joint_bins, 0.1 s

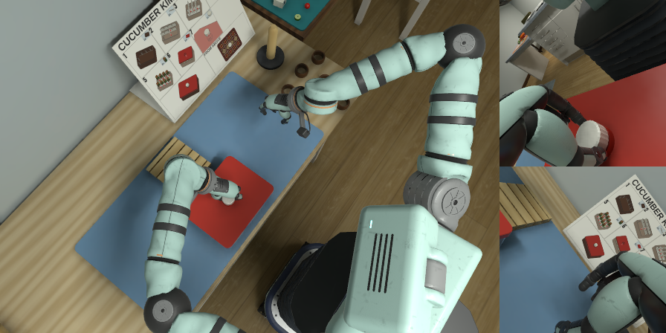R joints 133 85 -124 125 -125 50 -127, 515 -242 161, 0 0 -100, 98 18 0, 28, tips 13 11 104, 13 67 105, 6 37 62. L joints 96 35 -74 75 157 -101 -55, 483 1 110, 0 0 -100, 81 59 0, 17, tips 14 -19 104, 12 -60 105, 6 -37 53. Torso joints 170. Base. Camera 300 165 1105, 18 -26 -95, -80 -60 1

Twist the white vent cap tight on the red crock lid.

128 128 128 128 128 128 128 89 128 128 128 128 128 128 128 128 128 126 125 132 124 129 120 130 6 128 128 128 128 128 128 128 128 128 128 128 128 128
